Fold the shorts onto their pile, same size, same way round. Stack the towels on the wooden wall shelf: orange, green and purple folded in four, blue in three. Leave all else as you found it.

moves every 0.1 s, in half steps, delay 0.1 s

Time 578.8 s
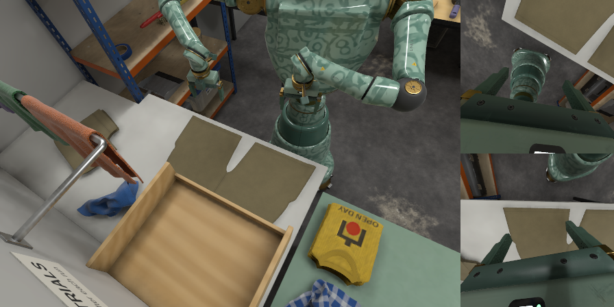C558 R453698440500600500596500473110e428611501 L541695414500600501404500527110e604645380

hold
R490498499498504501500
R474494498493508504500
R453490495489514509500
R435486493484520513500 L501498502
R422484492483524514500
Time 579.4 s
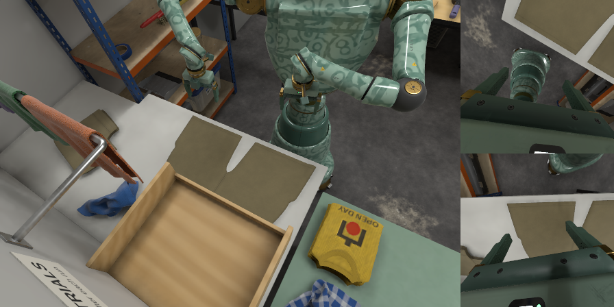C558 R446697440495600495594503466110e429606502 L541695414500600501404500527110e604645380

R420484491482526517500
R420484491482526517500
R420484491481526515500
R418482492483526514500
R419482494484524516500
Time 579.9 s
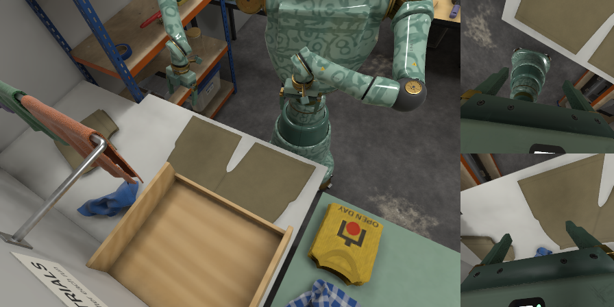C558 R425693437479596482583507444110e432596505 L541695414500600501404500527110e604645380

R421482493482524517500
R421484493482526517500
R419484494482526517500
R419482494482524517500
R421482493483524514500
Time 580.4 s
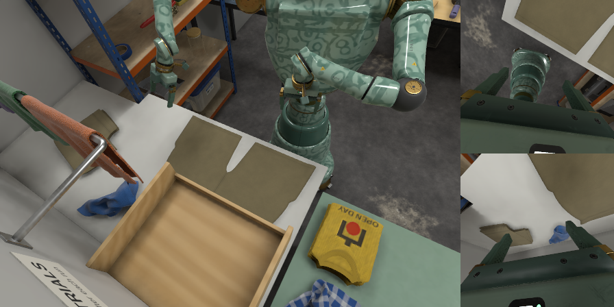C558 R404689435461589474566507426110e433596508 L541695414500600501404500527110e604645380

R421482493483524514500
R419482494482526517500
R420482496482526517500
R430482496486522514500
R447486497489516512500
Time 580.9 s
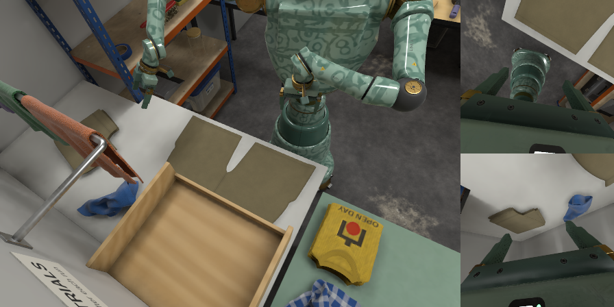C558 R383684434444578472547502412110e432601508 L541695414500600501404500527110e604645380

R467492498493510507500
hold
hold
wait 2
R500498500
R500500500 L500502500e499488496
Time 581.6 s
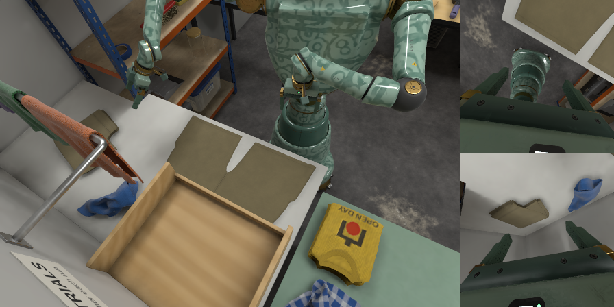C558 R377683434439575473541500409110e431604508 L541695414500600501404500527110e604645380

R500512500e499510498 L501512502e489432481
R500528500e499522496 L501526502e476392475
R500538500e500528493 L499536498e472402483
R500532500e503524493 L499536498503500501500e480456492
R503516501e502512496 L502522499e492494496
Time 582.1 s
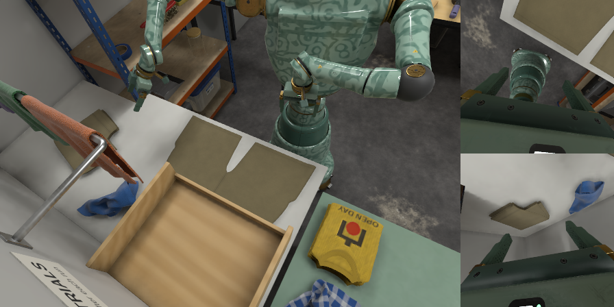C558 R377689434439575473541500409110e431608507 L541700414500600500404500527110e600629376

Re502502499 L503506501e501504497
R501496502 Le498500501
hold
hold
R502502499500500500488 L498500497500500500488
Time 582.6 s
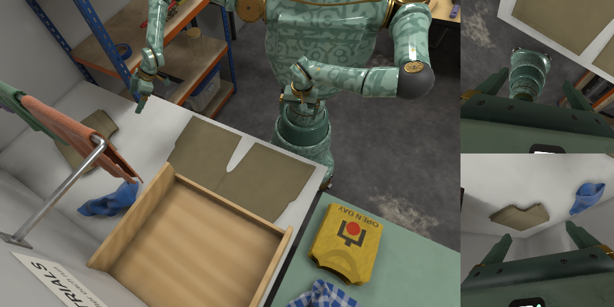C558 R377691434439575472541500409110e431609506 L541703414500600501404500527110e599628376

R513510494503496498500 L488498489498500504500
R525520488508488494466 L475494481496502508469
R540532481513482491500 L457492468492504513500
R551540475518476491477 L448488458488504518477
R556540472519474489500 L446488452486504519500
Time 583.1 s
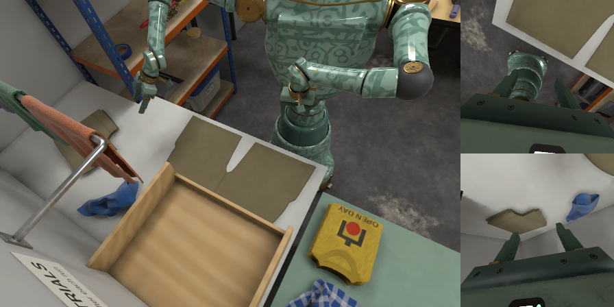C558 R382695431444578472548503412074e430611505 L536702410495600498404496529074e599629376

R558538471520472487500 L452486450486504519500
R559534470517470486500 L458486451488502518500e511516498
R560530472514470488500 L464486450488500515500
R560526472512470489500 L467486450487500513500
R560524472513468487500 L469486451486500512500
